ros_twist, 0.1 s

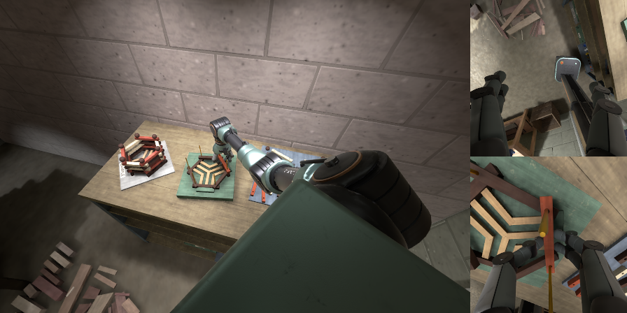R 561 -421 946, 0 0 -100, -32 -95 0, 14, tips 0 -16 145, 12 15 147, -12 15 147. L 380 352 1442, 0 0 -100, 0 -100 0, 126, tips 0 75 145, 12 -74 147, -12 -74 147. Base. Head -45 50. Camera 108 -54 1683, 45 -45 -77, -71 -71 0

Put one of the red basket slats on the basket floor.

right_twist: {linear: {x: 0.000, y: 0.000, z: 0.000}, angular: {x: 0.00, y: 0.00, z: 0.00}}
right_gripper: {position: 0.020}
right_thumb: {thumb_x: 0.000, thumb_y: -0.012, thumb_z: 0.002}
right_index: {index_x: 0.000, index_y: 0.010, index_z: 0.001}
right_middle: {middle_x: 0.000, middle_y: 0.010, middle_z: 0.001}
left_twist: {linear: {x: 0.000, y: 0.000, z: 0.000}, angular: {x: 0.00, y: 0.00, z: 0.00}}
left_gripper: {position: 0.126}
left_thumb: {thumb_x: 0.000, thumb_y: 0.000, thumb_z: 0.000}
left_index: {index_x: 0.000, index_y: 0.000, index_z: 0.000}
left_middle: {middle_x: 0.000, middle_y: 0.000, middle_z: 0.000}
cmd_vel: {linear: {x: 0.000, y: 0.000}, angular: {z: 0.00}}
head: {pan: 0.00, tilt: 0.00}
